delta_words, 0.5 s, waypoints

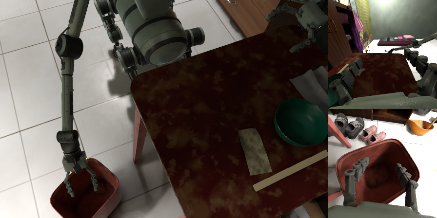R -280 1152 222, 17 75 -65, -97 0 -25, 80. L 388 649 609, -86 7 -51, -52 -16 84, 116. Camera 1489, 3 89 46, 100 -4 0

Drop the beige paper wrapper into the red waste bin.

R right 96 up 156 away 9 tipnear 1 ccw 9
